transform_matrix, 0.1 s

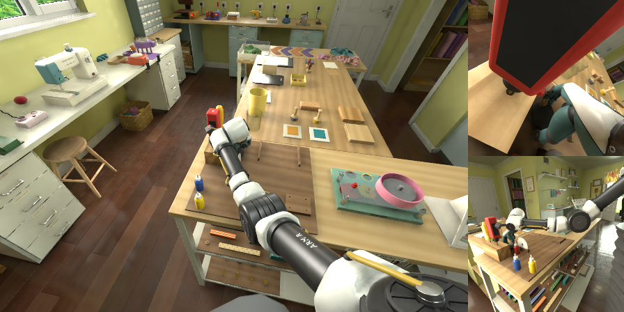R 670 -305 27, 0 0 -100, 83 -56 0, 63, tips 15 7 125, 24 85 126, 6 84 126, -10 40 66, -22 39 59. Base. Head -23 42. Camera 77 -36 617, 67 -29 -69, -39 -92 0
matrix: 0.557 0.830 -0.001 0.670 0.830 -0.557 -0.001 -0.305 -0.002 0.000 -1.000 0.027; gripper: 0.063; thumb: 0.015 0.007 0.125; index: 0.024 0.085 0.126; middle: 0.006 0.084 0.126; ring: -0.010 0.040 0.066; little: -0.022 0.039 0.059
base: 0.000 0.000 0.000
head: -0.399 0.740

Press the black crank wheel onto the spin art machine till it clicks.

gripper: 0.055; thumb: 0.015 0.011 0.125; index: 0.024 0.080 0.126; middle: 0.006 0.079 0.126; little: -0.021 0.039 0.059
